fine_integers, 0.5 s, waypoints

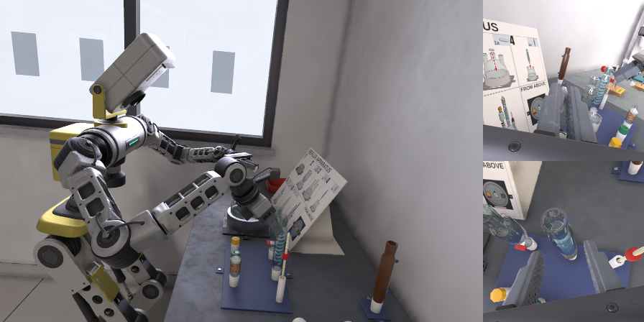R 579 -241 183, 57 30 -76, 47 -88 0, 46. L 522 128 224, 67 -74 5, -75 -67 1, 8. Base. Camera 499 -1000 579, -2 96 -29, 99 5 9
57897,-24140,18284,-27169,-6838,-10030,4575,52223,12762,22375,16743,-7370,17528,817,0,0,0

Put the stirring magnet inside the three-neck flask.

57884,-24163,18368,-27169,-6838,-10030,4575,50723,8715,20163,15197,-7439,17872,0,25,-1,0
